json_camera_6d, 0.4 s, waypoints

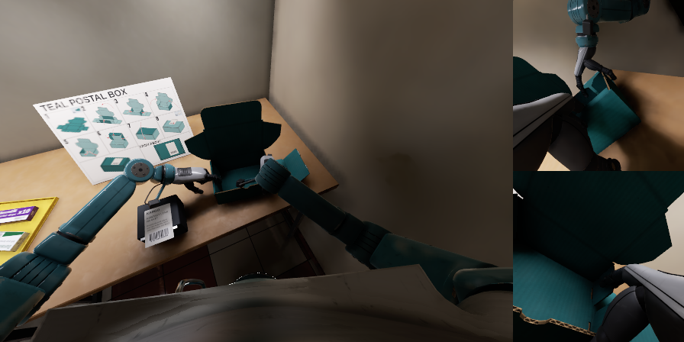R 33 22 641, 0 51 86, 8 -85 51, 96, tips 15 -14 120, 21 108 122, 4 111 122. L -175 59 626, 28 47 84, -89 46 4, 37, tips 15 -12 125, 14 -90 124, 7 -38 68. Base. Head -6 54. Camera 1416, 0 -59 -81
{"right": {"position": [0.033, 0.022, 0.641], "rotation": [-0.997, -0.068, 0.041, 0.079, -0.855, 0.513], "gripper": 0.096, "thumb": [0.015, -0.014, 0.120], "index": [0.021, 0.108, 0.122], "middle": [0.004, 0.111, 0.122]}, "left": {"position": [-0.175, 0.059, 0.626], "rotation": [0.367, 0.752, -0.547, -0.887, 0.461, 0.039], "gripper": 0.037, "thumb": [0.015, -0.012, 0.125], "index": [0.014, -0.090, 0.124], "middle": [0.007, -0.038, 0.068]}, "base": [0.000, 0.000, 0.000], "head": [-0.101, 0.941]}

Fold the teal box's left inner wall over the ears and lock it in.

{"right": {"position": [0.034, 0.022, 0.643], "rotation": [-0.997, -0.067, 0.042, 0.079, -0.855, 0.513], "gripper": 0.096, "thumb": [0.015, -0.013, 0.120], "index": [0.021, 0.108, 0.122], "middle": [0.004, 0.111, 0.121]}, "left": {"position": [-0.173, 0.070, 0.634], "rotation": [0.338, 0.762, -0.552, -0.903, 0.429, 0.038], "gripper": 0.021, "thumb": [0.015, -0.012, 0.125], "index": [0.017, -0.052, 0.121], "middle": [0.005, -0.051, 0.082]}, "base": [0.000, 0.000, 0.000], "head": [-0.101, 0.941]}
